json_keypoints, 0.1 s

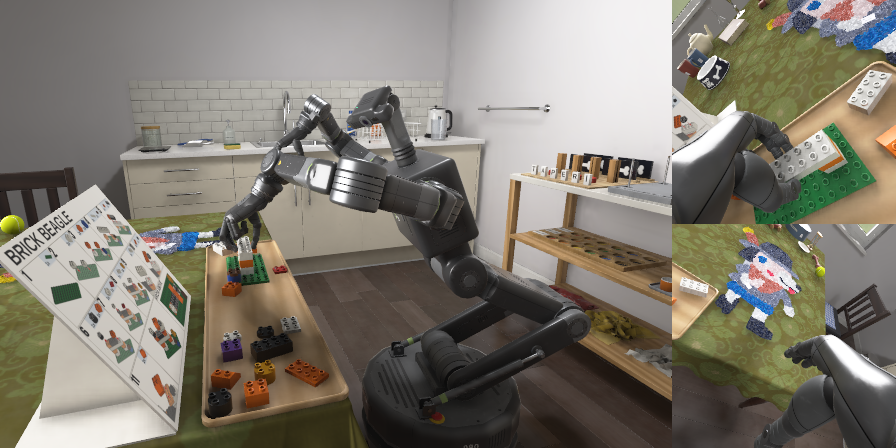R 474 -243 206, 0 0 -100, 100 0 0, 96, tips 15 -12 123, 21 106 124, 4 106 125, -13 107 122, -28 104 102. L 609 156 67, -2 0 -100, -99 -14 2, 31, tips 14 -22 124, 24 -68 125, 6 -68 124, -10 -43 56, -22 -42 51. Base. Camera 506 1195 403, -13 -96 -27, -99 14 -2
{"right": {"points": [474.8, -243.4, 326.0, 416.4, -243.4, 206.2, 532.4, -243.5, 205.8], "thumb": [15.0, -12.0, 123.1], "index": [21.1, 105.7, 124.2], "middle": [4.0, 106.3, 125.3], "ring": [-12.5, 106.7, 121.6], "little": [-28.1, 104.4, 102.2]}, "left": {"points": [610.9, 156.2, 187.1, 583.7, 152.5, 67.5, 633.8, 159.8, 66.6], "thumb": [14.4, -22.0, 124.1], "index": [24.1, -67.5, 125.2], "middle": [6.3, -67.6, 124.0], "ring": [-9.9, -43.0, 56.2], "little": [-21.8, -41.8, 50.9]}, "base": [0.0, 0.0, 0.000]}

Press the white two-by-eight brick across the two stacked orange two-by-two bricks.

{"right": {"points": [473.6, -243.5, 326.3, 415.2, -243.7, 206.5, 531.2, -243.8, 206.1]}, "left": {"points": [611.6, 164.4, 213.0, 579.4, 160.9, 93.5, 640.1, 168.0, 92.5], "thumb": [14.9, -16.0, 124.0], "index": [24.0, -75.0, 125.2], "middle": [6.3, -75.0, 124.9], "ring": [-9.9, -42.5, 58.2], "little": [-21.8, -40.8, 51.9]}, "base": [0.0, 0.1, 0.000]}
